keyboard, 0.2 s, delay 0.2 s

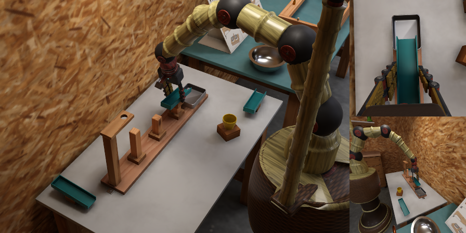R 2 1306 1532, 14 96 23, 85 0 -52, 49. Base. Camera 1415, 0 68 73, 100 0 0

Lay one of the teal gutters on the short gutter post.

> f7 x9
